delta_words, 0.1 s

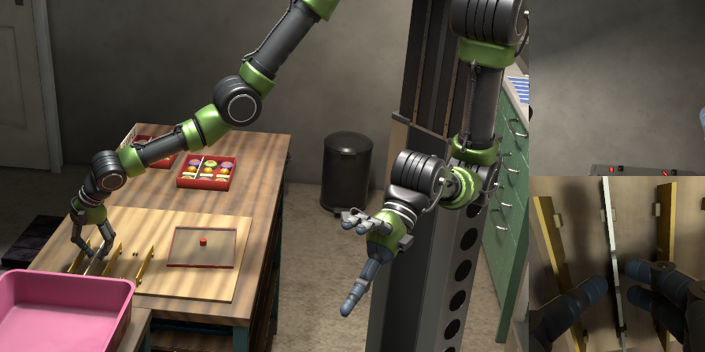R -390 979 1505, 10 99 -1, 99 -10 -11, 13, tips 0 -16 145, 12 15 147, -12 15 146. L 151 600 898, -57 0 -82, 0 100 0, 126, tips 0 75 145, 12 -74 147, -12 -74 147. Base. Camera 1023, 1 45 89, 100 -3 0

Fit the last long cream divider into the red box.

R down 4 tipaway 0 close 1i500500500m500499500 L right 0i500500500m500500500 B500500500
